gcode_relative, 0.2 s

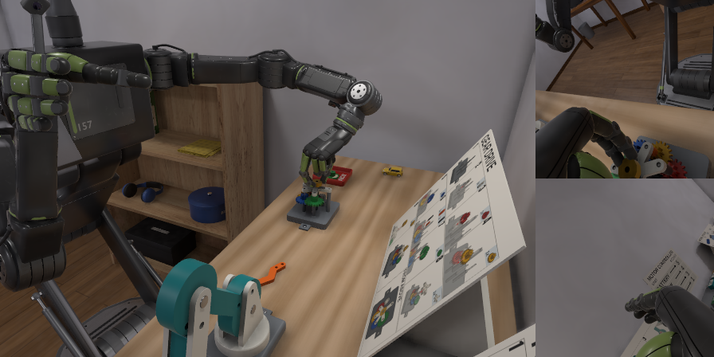R 539 -248 428, 95 32 -2, 32 -92 23, 96, tips 15 -12 123, 21 106 124, 4 106 125, -13 107 122, -28 104 102. L 509 284 98, 1 0 -100, 55 83 0, 16, tips 14 -33 123, 24 -62 125, 6 -65 125, -10 -43 56, -22 -41 51. Base. Camera 878 -458 491, -52 74 -43, 82 57 -1

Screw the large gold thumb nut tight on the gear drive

T1 G91 G1 X-0.2 Y-0.5 Z0.0
T2 G91 G1 X0.9 Y-0.6 Z0.2 A0.0 B0.0 C-8.7 S0.9
T2 M100 (thumb) -0.2 2.2 1.5
T2 M100 (index) 0.0 -1.4 0.5
T2 M100 (middle) 0.0 -1.5 0.5
